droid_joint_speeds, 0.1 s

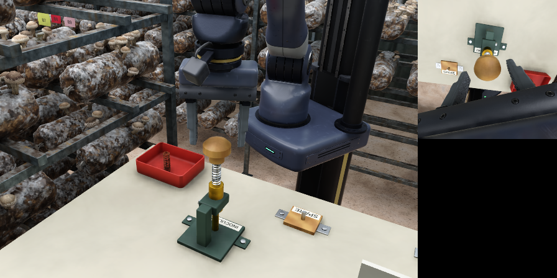R joints -36 39 54 0 87 162, 500 317 202, 0 -1 -100, 81 -59 0, 65. Torso joints 478. Camera 789 758 492, -46 -74 -49, -85 52 1

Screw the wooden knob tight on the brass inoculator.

[-0.02, -0.09, -0.19, -0.02, 0.32, 0.02, 0.05, 0.000]
